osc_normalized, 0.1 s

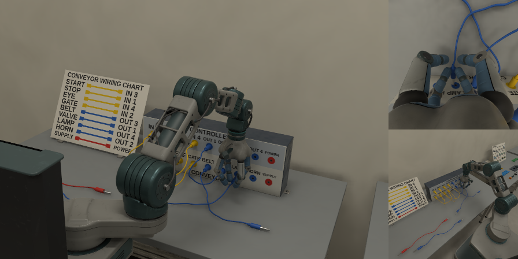R 599 -241 868, 0 0 -100, 74 68 0, 25, tips 0 -26 158, 26 0 158, 0 19 159, -19 0 159. Base. Camera -749 -604 1625, 86 33 -38, 37 -93 5

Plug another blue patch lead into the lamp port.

[0.007, 0.025, -0.019, 0.000, 0.000, 0.000, 0.87, 0.000, 0.000, 0.000, 0.000, 0.000, 0.000, 0.000, 0.000, 0.000, 0.000, 0.000, 0.000, 0.000, 0.000, 0.000]
